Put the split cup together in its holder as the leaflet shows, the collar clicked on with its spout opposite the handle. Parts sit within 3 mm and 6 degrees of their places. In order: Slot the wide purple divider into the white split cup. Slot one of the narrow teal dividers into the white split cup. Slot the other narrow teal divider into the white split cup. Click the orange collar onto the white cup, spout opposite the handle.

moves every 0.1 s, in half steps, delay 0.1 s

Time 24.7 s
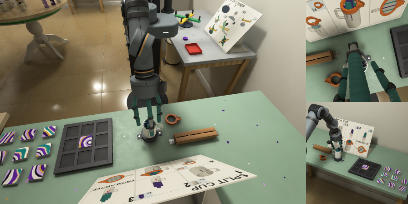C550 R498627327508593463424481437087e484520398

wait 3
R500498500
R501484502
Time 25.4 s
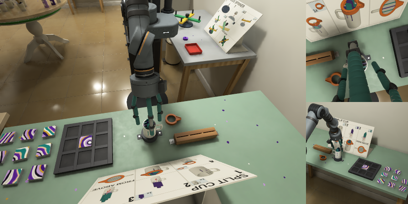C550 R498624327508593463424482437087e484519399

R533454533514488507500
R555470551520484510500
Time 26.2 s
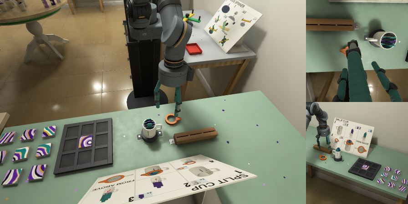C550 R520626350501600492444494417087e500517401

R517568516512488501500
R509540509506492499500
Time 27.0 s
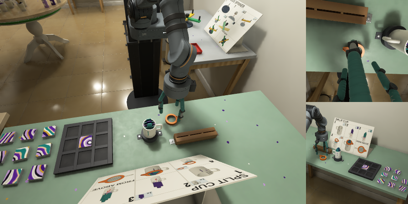C550 R523639353500600500450500413087e506527395

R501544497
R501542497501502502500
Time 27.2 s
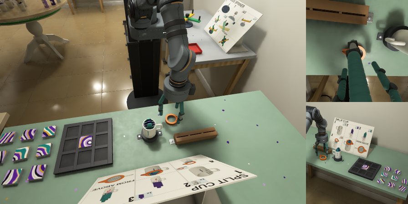C550 R523644353500600500449500414087e507530393

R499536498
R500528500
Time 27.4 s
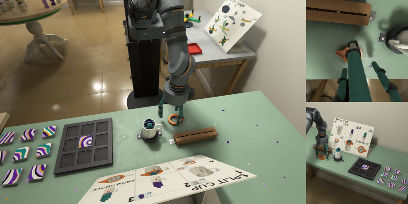C550 R523649352499600501448500414087e508533391

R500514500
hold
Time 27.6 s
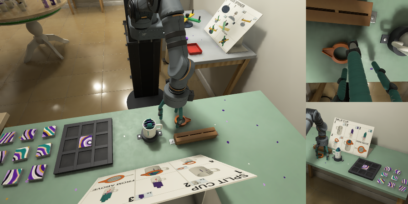C550 R523652352499600501448500414087e508535390

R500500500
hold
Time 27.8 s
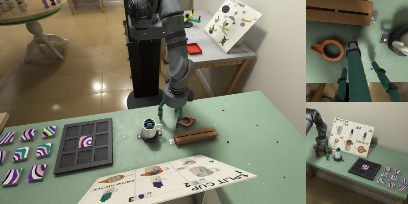C550 R523652352499600501448500414087e508535390

R500496500
R500476500
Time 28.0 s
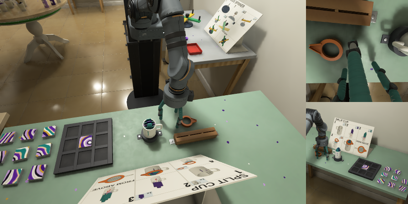C550 R523651352499600501448500414087e508535390

R502456499
R513446498
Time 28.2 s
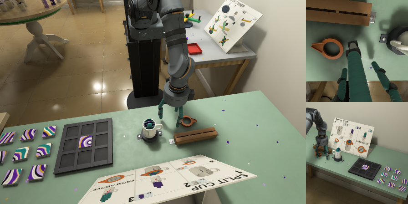C550 R524647352499600500448500414087e508532392

R528450498500502500500
R554470492
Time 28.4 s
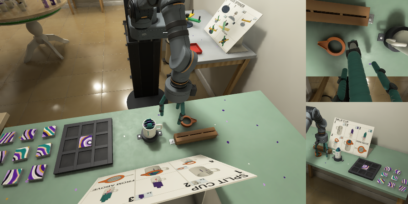C550 R525642352499600500448500414087e508530393

R572494488502502499500
R573516490502502499500
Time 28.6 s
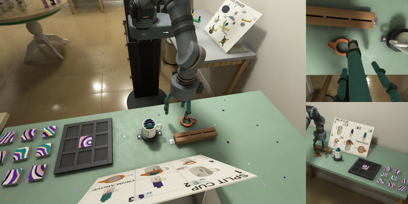C550 R532640351500600500448500415087e511529394

R557530490500504500500
R532538493
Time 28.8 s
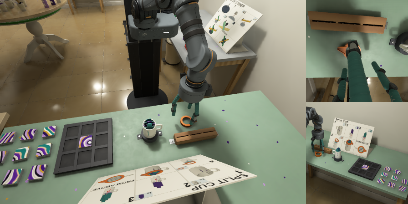C550 R539642350499600501447501415087e516533393

R510540497
R499538498
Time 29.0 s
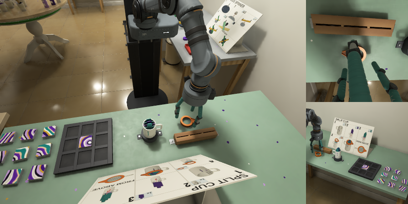C550 R542647350499600501446501416087e520539391

R497532499
R500518500
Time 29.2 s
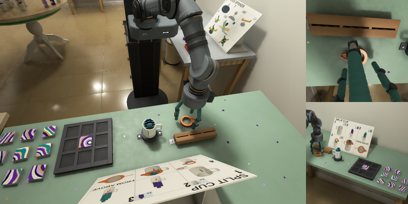C550 R542650350499600501446501416087e520540391

hold
R500500500
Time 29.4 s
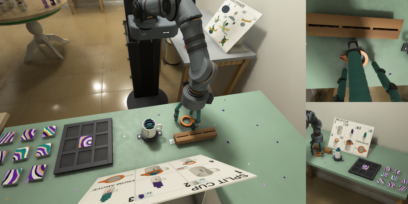C550 R542652350500600501446501416087e521541390

hold
R498500501500500500460
R500500500
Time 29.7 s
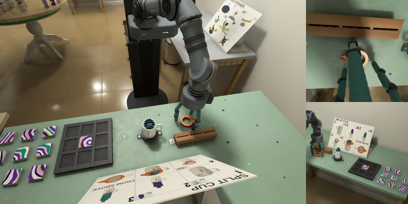C550 R542652350500600501446500416087e521541390

hold
R500500500
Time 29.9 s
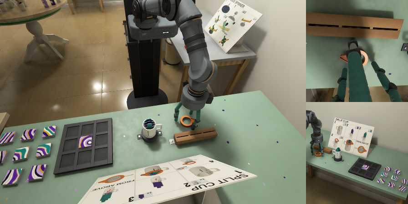C550 R542652350500600501446500416080e521541390

hold
hold
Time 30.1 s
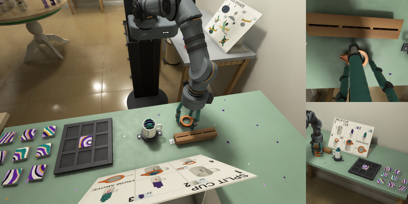C550 R542652350500600501446500416063e521541390

hold
hold
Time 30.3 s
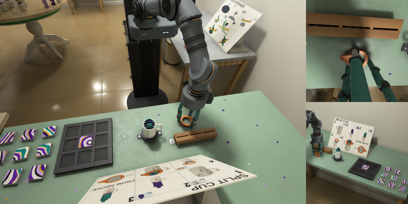C550 R542652350500600501446500416059e521541390

R500496500
R500474500
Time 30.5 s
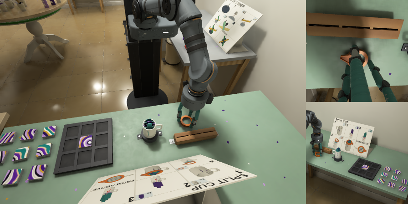C550 R542652350500600501446500416059e521541390

R500452500500502500500
R493438499500516500500
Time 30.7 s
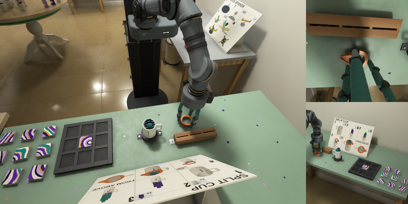C550 R542650350500600501446500416059e520540391

R488436497500534500500
R483442493502550499500
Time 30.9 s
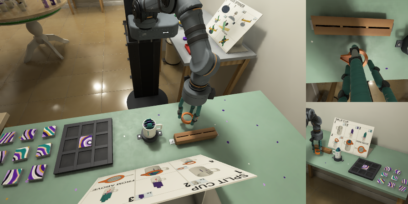C550 R541643350500600500442500419059e519535392

R480454492503560501500
R479460492501564502500
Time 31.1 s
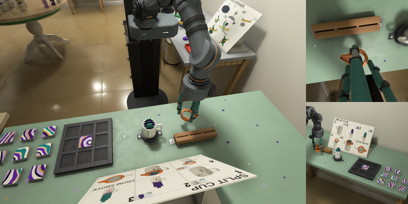C550 R540636349500600500428500431059e517531394

R480460492501564502500
R479462492500562500500
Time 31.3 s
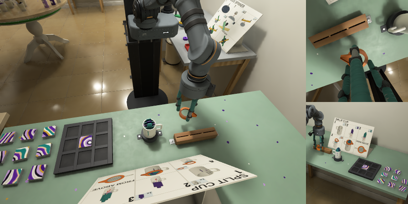C550 R537632348500600500413500451058e516529394

R475464490500562500500
R472468489501562502500
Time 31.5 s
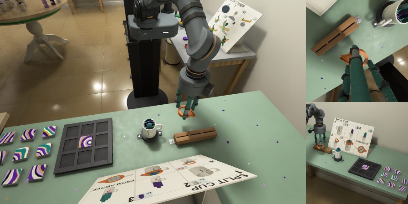C550 R534626347500600500402500479058e513526395

R470470488501564502500
R470476488500564500500
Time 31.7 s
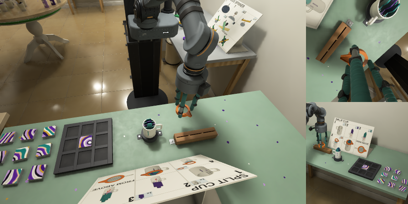C550 R532624346500600501400500497058e513525395

R467480487500564500500
R463484487500562500500
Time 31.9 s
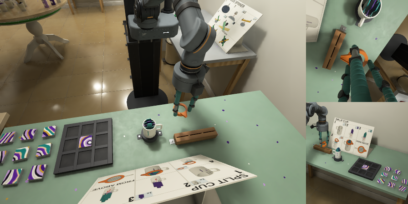C550 R529621344500600501402500521058e511524395

R462488485498562501500
R458492482499562503500
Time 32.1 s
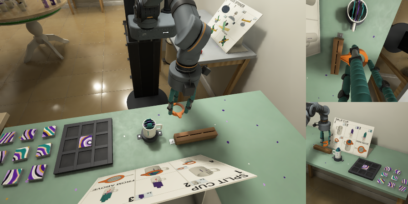C550 R524619342500600501413500549058e507523395

R456496483501562502500
R454498482500562500500
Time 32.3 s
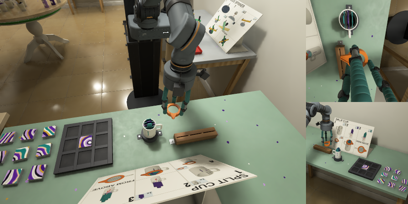C550 R520618341499600500423499564058e507524394

R451500481498564501500
R451500481498564501500
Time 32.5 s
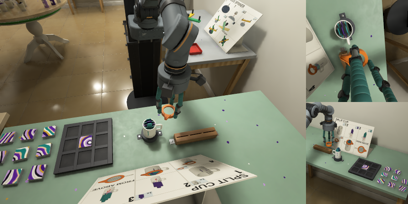C550 R515618339499600501441499581058e504525393

R456500481500562500500
R456500481500562500500
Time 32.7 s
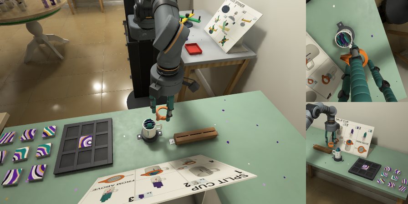C550 R509618336499600500468499595058e500526391

R453500480498562501500
R456506483498560501500
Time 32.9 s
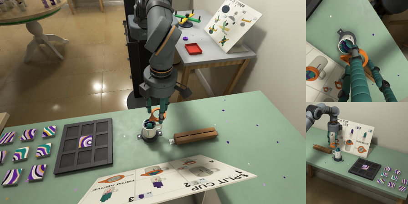C550 R504618334500600501492499600058e498528390

R464510486500554500500
R478518491500544500500
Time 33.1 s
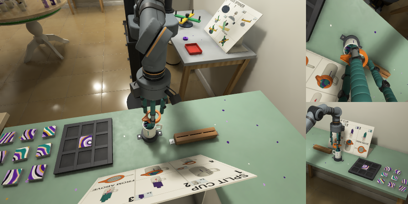C550 R500618333500600500509500600058e496529389

R491524495498532501500
R499518498498518501500
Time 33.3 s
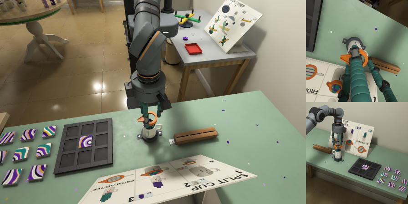C550 R497620331500600501527499596058e495531388

hold
hold
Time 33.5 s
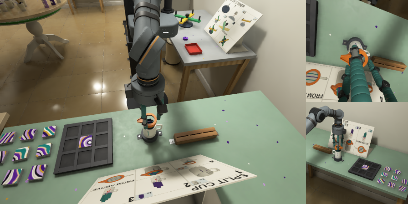C550 R497622331499600500534500594058e495532388

hold
R500506500500504500500
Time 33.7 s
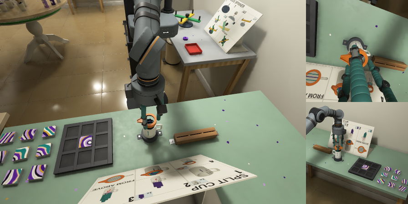C550 R497622331499600500534500594058e495531388

R500514500500508500500
R500518500500506500500
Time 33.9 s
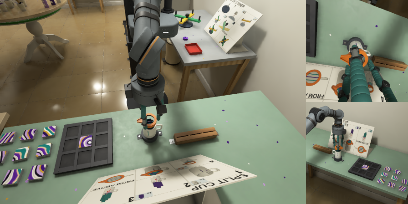C550 R497623331500600500535500594058e495532388

R499518498500504500500
R500516500
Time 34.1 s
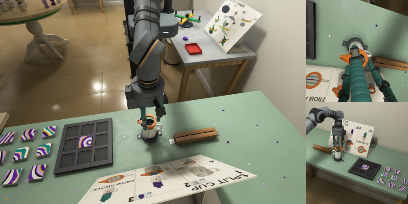C550 R497625331500600500538500592058e495533387

R500516500
R500514500
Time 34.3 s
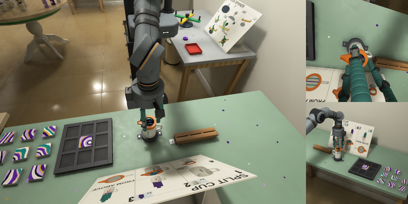C550 R497627331500600500539500592058e495534387

R500512500
hold
